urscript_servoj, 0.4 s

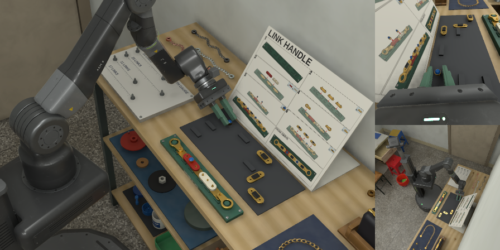R joints 5 58 93 -71 59 -34, 564 -251 872, -7 -81 -58, -100 9 0, 24. Torso joints 458. Base. Camera -397 -936 1972, 54 48 -69, 67 -74 0
servoj([0.0930, 1.0065, 1.6222, -1.2358, 1.0383, -0.5996])
rq_move(200)
set_torso([0.458])
set_base([0.000, 0.000, 0.0000])

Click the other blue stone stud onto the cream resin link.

servoj([0.0914, 1.0078, 1.6196, -1.2332, 1.0392, -0.6017])
rq_move(255)
